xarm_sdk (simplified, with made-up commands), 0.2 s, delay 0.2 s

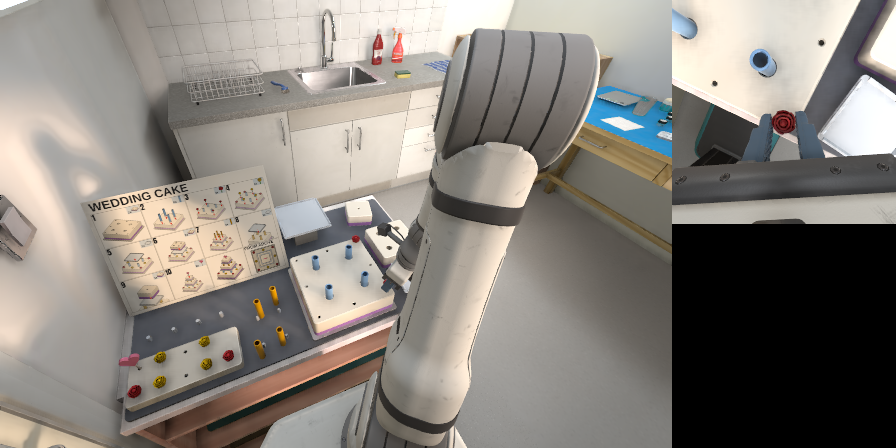R 362 -168 113, 21 17 -96, 53 -85 -3, 24. Base. Camera 1 120 744, 68 -26 -69, -36 -93 0
arm.set_servo_cartesian([361.8, -167.9, 113.1, -178.1, -15.5, 31.5])
arm.set_gripper_position(186)
base.move(0.0, 0.0, 0.0)

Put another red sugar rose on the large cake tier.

arm.set_servo_cartesian([361.5, -167.6, 92.8, -178.1, -15.5, 31.5])
arm.set_gripper_position(157)
